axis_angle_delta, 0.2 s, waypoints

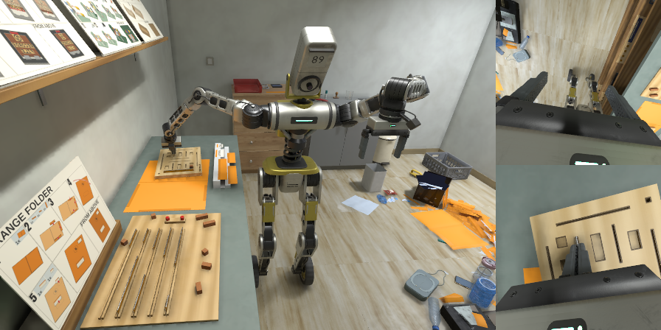R -295 -665 884, -48 -5 -88, -11 99 1, 3. L 464 156 1225, 0 0 -100, 0 -100 0, 110. Base. Camera 1208 -337 1603, -87 7 -48, 8 100 2

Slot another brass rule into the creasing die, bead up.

right position: 0.2 0.0 -0.4; rotation: -0.05 1.00 0.07 1.2; gripper: 0.0
left position: 0.0 0.0 0.1
base: 0.0 0.0 0.0
